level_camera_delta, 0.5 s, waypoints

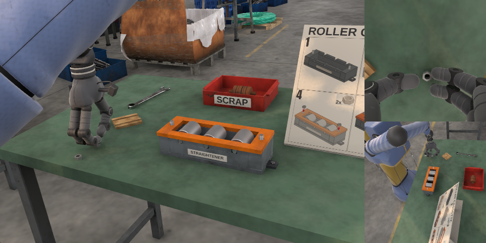R -267 437 873, 0 100 -1, -34 -1 -94, 17, tips 0 -21 159, 15 19 160, -15 19 160. Base. Camera 1306, -4 42 91, 100 8 0

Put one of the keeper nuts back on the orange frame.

R500517500500499500499t500500500i500499500m500500500 B500500500
